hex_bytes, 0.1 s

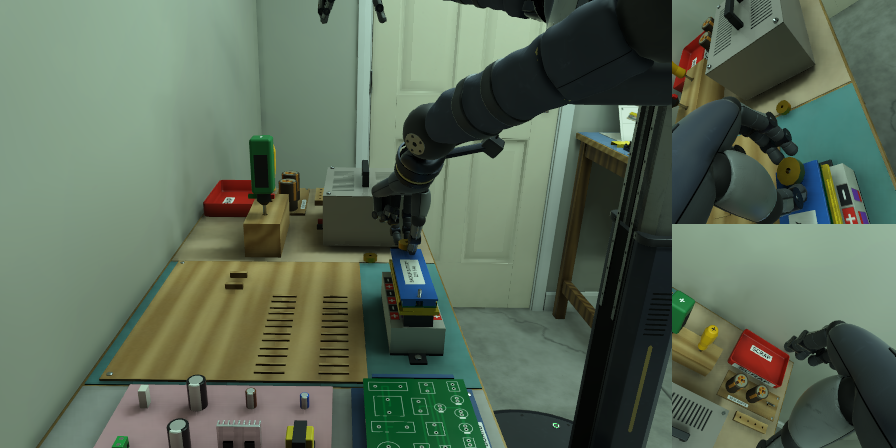R 35 -7 1182, 0 100 0, -100 0 6, 96, tips 15 -12 123, 21 106 124, 4 106 125, -13 107 122, -28 104 102. L 116 330 805, 0 100 0, 22 0 -97, 27, tips 15 -26 125, 24 -68 126, 6 -68 126, -10 -41 66, -21 -39 60. Base. Camera 430, 0 35 94, 100 -1 0

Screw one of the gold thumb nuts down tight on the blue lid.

80080080080080080000080080080080080080080080080080080080080080080080580080080D8036BFED58007F4800800821801800821801800800800800800800800800800
